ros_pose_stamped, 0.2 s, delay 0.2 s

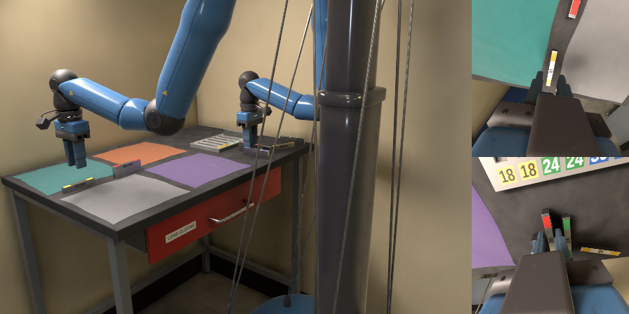R 349 -215 832, 0 0 -100, 1 -100 0, 21. L 538 346 877, 0 0 -100, -100 -5 0, 30. Base. Camera -507 885 1210, 62 -73 -29, -77 -64 -3
right_pose: {position: {x: 0.3485, y: -0.2150, z: 0.8322}, orientation: {x: 1.000, y: 0.005, z: 0.000, w: 0.001}}
right_gripper: {position: 0.0205}
left_pose: {position: {x: 0.5380, y: 0.3459, z: 0.8768}, orientation: {x: 0.723, y: -0.691, z: 0.002, w: 0.001}}
left_gripper: {position: 0.0304}
base: {forward: 0.0000, left: 0.0000, turn_left: 0.000}

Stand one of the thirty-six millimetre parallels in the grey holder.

right_pose: {position: {x: 0.3486, y: -0.2150, z: 0.8318}, orientation: {x: 1.000, y: 0.005, z: 0.000, w: 0.001}}
right_gripper: {position: 0.0000}
left_pose: {position: {x: 0.5381, y: 0.3459, z: 0.8767}, orientation: {x: 0.723, y: -0.691, z: 0.002, w: 0.001}}
